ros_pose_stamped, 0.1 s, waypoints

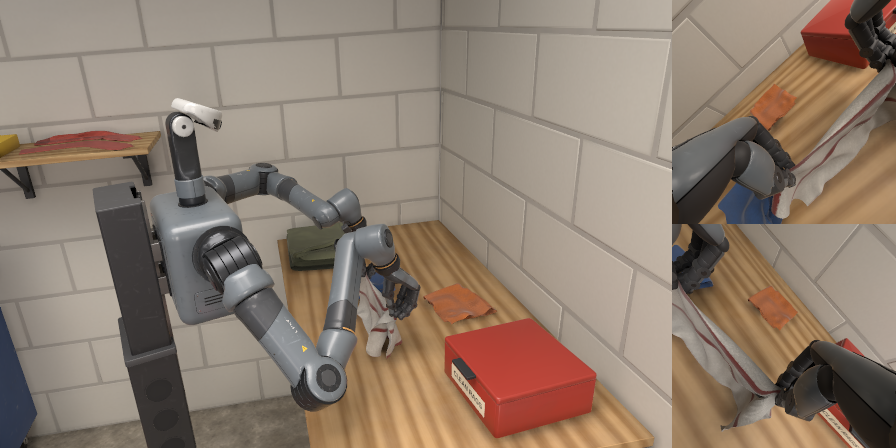R 466 -204 144, -23 -1 -97, 97 1 -23, 0, tips 15 41 123, 24 54 126, 6 45 123, -13 48 120. L 507 12 144, -22 8 -97, -91 34 24, 0, tips 16 -35 124, 24 -50 125, 6 -48 125, -13 -48 121. Base. Camera -120 -1192 844, 38 85 -37, 90 -43 -6
right_pose: {position: {x: 0.4655, y: -0.2038, z: 0.1435}, orientation: {x: -0.700, y: -0.705, z: 0.084, w: 0.080}}
right_gripper: {position: 0.0000}
right_thumb: {thumb_x: 0.0151, thumb_y: 0.0407, thumb_z: 0.1226}
right_index: {index_x: 0.0240, index_y: 0.0537, index_z: 0.1256}
right_middle: {middle_x: 0.0056, middle_y: 0.0453, middle_z: 0.1232}
right_ring: {ring_x: -0.0126, ring_y: 0.0476, ring_z: 0.1205}
left_pose: {position: {x: 0.5072, y: 0.0119, z: 0.1436}, orientation: {x: 0.567, y: -0.815, z: -0.096, w: 0.070}}
left_gripper: {position: 0.0000}
left_thumb: {thumb_x: 0.0160, thumb_y: -0.0348, thumb_z: 0.1241}
left_index: {index_x: 0.0237, index_y: -0.0496, index_z: 0.1247}
left_middle: {middle_x: 0.0056, middle_y: -0.0484, middle_z: 0.1251}
left_ring: {ring_x: -0.0126, ring_y: -0.0478, ring_z: 0.1208}
base: {forward: 0.0000, left: 0.0000, turn_left: 0.000}

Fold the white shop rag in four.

right_pose: {position: {x: 0.4916, y: -0.2105, z: 0.1315}, orientation: {x: -0.700, y: -0.702, z: 0.095, w: 0.094}}
right_gripper: {position: 0.0001}
right_thumb: {thumb_x: 0.0225, thumb_y: 0.0776, thumb_z: 0.1010}
right_index: {index_x: 0.0220, index_y: 0.0269, index_z: 0.1121}
right_middle: {middle_x: 0.0056, middle_y: 0.0358, middle_z: 0.1171}
right_ring: {ring_x: -0.0122, ring_y: 0.0483, ring_z: 0.1204}
left_pose: {position: {x: 0.5343, y: 0.0078, z: 0.1312}, orientation: {x: 0.569, y: -0.815, z: -0.083, w: 0.062}}
left_thumb: {thumb_x: 0.0233, thumb_y: -0.0777, thumb_z: 0.1007}
left_index: {index_x: 0.0216, index_y: -0.0248, index_z: 0.1114}
left_middle: {middle_x: 0.0056, middle_y: -0.0356, middle_z: 0.1174}
left_ring: {ring_x: -0.0123, ring_y: -0.0478, ring_z: 0.1208}
